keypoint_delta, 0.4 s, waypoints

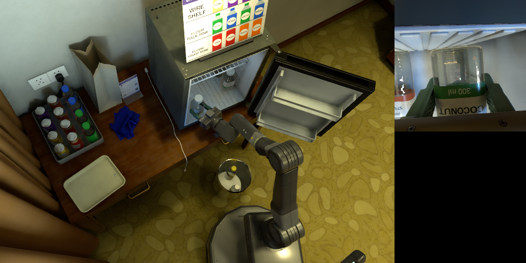R 125 1473 736, -68 25 69, -71 0 -70, 56. Base. Camera 2343, 8 92 38, 100 -9 0

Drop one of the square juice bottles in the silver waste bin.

R556519469421502435475502409 B500499500
